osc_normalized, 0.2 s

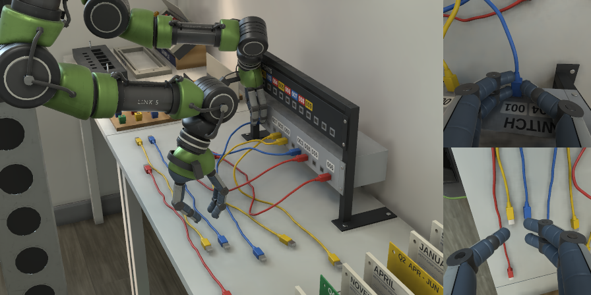R 217 -214 887, 18 -2 -98, 98 0 18, 18, tips 0 -18 145, 12 17 147, -12 17 147. L 495 148 901, 8 -14 -99, 12 98 -13, 7, tips 0 12 144, 12 -11 146, -12 -12 147. Base. Camera -114 -1194 1527, 32 84 -43, 93 -37 -3

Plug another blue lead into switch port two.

[0.000, 0.000, 0.000, 0.000, 0.000, 0.000, 0.71, 0.000, 0.000, 0.000, 0.000, 0.000, 0.000, 0.000, 0.000, 0.000, -0.012, 0.001, 0.004, 0.000, 0.000, 0.000, 1.00, 0.000, 0.000, 0.000, 0.000, 0.000, 0.000, 0.000, 0.000, 0.000, 0.000, 0.000, 0.000]
